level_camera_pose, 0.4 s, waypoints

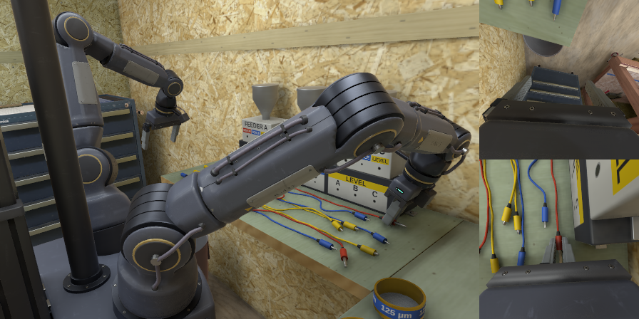R 330 381 722, -25 91 33, 79 0 61, 12. L -294 283 1169, -32 91 28, -67 0 -75, 110. Base. Camera 1180, -1 30 96, 100 5 0
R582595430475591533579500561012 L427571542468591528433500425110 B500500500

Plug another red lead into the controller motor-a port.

R577592427475592532579500561000
